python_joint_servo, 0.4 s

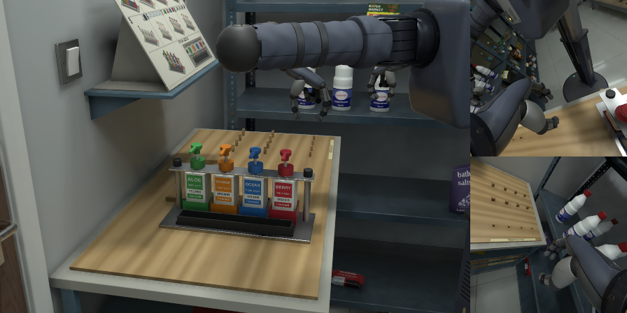R joints 88 41 -99 113 51 -61 64, 536 -89 202, 0 0 -100, 94 34 0, 38, tips 15 20 124, 24 73 125, 6 73 125, -10 40 66, -22 39 60. L joints 83 93 -86 130 124 -81 -77, 274 302 249, -4 3 -100, 35 94 2, 39, tips 15 -20 124, 24 -74 126, 6 -73 125, -10 -41 65, -21 -39 59. Torso joints 780. Base. Camera -867 866 610, 89 -28 -35, -31 -95 -1
right.servo_j([1.538, 0.709, -1.736, 1.968, 0.891, -1.060, 1.125])
right.gripper.move(0.038)
right.move_thumb(0.015, 0.020, 0.124)
right.move_index(0.024, 0.073, 0.125)
right.move_middle(0.006, 0.073, 0.125)
right.move_ring(-0.010, 0.040, 0.066)
right.move_little(-0.022, 0.039, 0.060)
left.servo_j([1.448, 1.626, -1.508, 2.260, 2.161, -1.407, -1.347])
left.gripper.move(0.039)
left.move_thumb(0.015, -0.020, 0.124)
left.move_index(0.024, -0.074, 0.126)
left.move_middle(0.006, -0.073, 0.125)
left.move_ring(-0.010, -0.041, 0.065)
left.move_little(-0.021, -0.039, 0.059)
torso.move(0.780)
base.move(0.000, 0.000, 0.000)

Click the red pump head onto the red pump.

right.servo_j([1.535, 0.710, -1.737, 1.971, 0.885, -1.059, 1.129])
right.move_little(-0.021, 0.039, 0.059)
left.servo_j([1.501, 1.382, -1.519, 2.178, 2.145, -1.342, -1.194])
left.move_ring(-0.010, -0.041, 0.066)
torso.move(0.782)
base.move(0.000, 0.000, -0.001)
